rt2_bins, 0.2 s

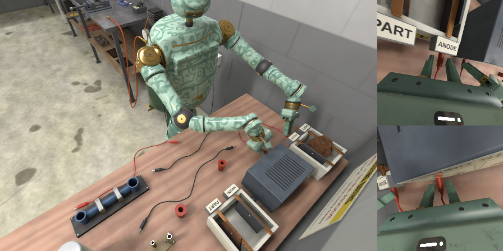R 624 18 53, 43 34 -84, 0 -93 -38, 30. L 627 163 92, 40 -35 -84, 0 -92 38, 30. Base. Camera 798 -599 842, -51 41 -76, 62 78 0

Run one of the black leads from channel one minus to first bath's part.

0 118 119 147 126 128 119 186 117 132 142 130 128 132 186 128 128 128
